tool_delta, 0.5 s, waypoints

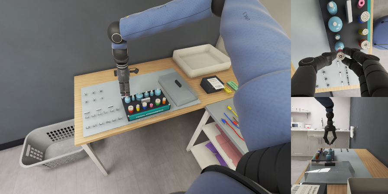R -123 605 621, -1 100 1, 11 1 -99, 13, tips 0 -18 176, 15 18 178, -15 17 178. Camera 757, 0 73 68, 100 0 0

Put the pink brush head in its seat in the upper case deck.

R631549509499501521487t500505498i500496499m500495498
